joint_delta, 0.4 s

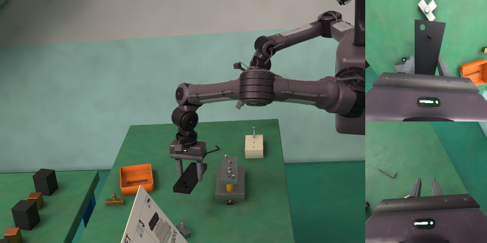R joints 99 63 -106 105 -63 -20 -43, 570 -314 139, 47 -7 -88, -15 -99 0, 26. L joints 114 39 -129 80 -70 22 38, 568 301 141, 0 0 -100, 100 0 0, 56. Torso joints 767. Base. Camera -62 1782 1053, 36 -84 -41, -93 -35 -9

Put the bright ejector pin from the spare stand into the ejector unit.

R525518486675461461592500 L506500501502495502500490 B500500500
